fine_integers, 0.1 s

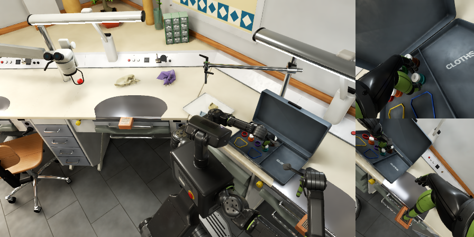R 354 -312 246, -1 0 -100, 95 33 0, 96, tips 15 -12 123, 21 106 124, 4 106 125, -13 107 122, -28 104 102. L 531 17 44, -1 0 -100, -99 -13 0, 37, tips 15 -21 124, 24 -73 125, 7 -73 125, -10 -41 65, -21 -39 58. Base. Camera -346 -494 1235, 33 62 -71, 85 -53 -6
35393,-31155,24583,-18195,-25538,5,9600,1496,-1202,12307,2111,10564,12424,395,10632,12533,-1254,10667,12163,-2815,10435,10223,53082,1670,4377,23641,-20679,-105,3662,1518,-2103,12449,2412,-7266,12539,662,-7265,12497,-990,-4132,6457,-2124,-3888,5823,0,0,0

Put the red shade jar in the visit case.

35390,-31178,24577,-18194,-25536,6,9600,1492,-1200,12307,2112,10562,12425,393,10631,12533,-1256,10666,12164,-2816,10434,10224,53065,1656,4866,23642,-20681,-106,3699,1518,-2115,12450,2409,-7273,12537,666,-7302,12541,-994,-4121,6478,-2124,-3888,5923,-3,4,2
